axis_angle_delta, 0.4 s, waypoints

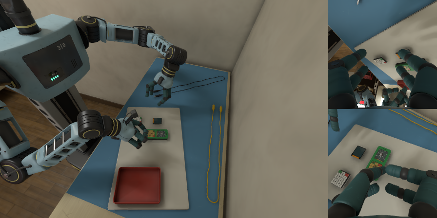R 525 -37 92, 46 57 -68, 78 -63 0, 0, tips 1 0 133, 19 12 105, -19 12 105, -19 -13 105. L 475 149 95, -25 -37 -89, 96 -19 -19, 56, tips 19 36 131, 19 -36 131, -19 -36 131, -19 36 131. Base. Camera 715 -296 614, -26 59 -77, 90 43 3

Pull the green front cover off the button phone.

right position: 0.0 0.0 0.0; rotation: 0.39 0.70 0.60 0.1; thumb: 0.0 0.0 0.0; index: 0.0 0.0 0.0; middle: 0.0 0.0 0.0; ring: 0.0 0.0 0.0
left position: 5.2 -7.5 -0.1; rotation: 0.18 -0.60 -0.78 36.2; gripper: 5.6; thumb: 0.0 0.0 0.0; index: 0.0 0.0 0.0; middle: 0.0 0.0 0.0; ring: 0.0 0.0 0.0
base: 0.0 0.0 0.0
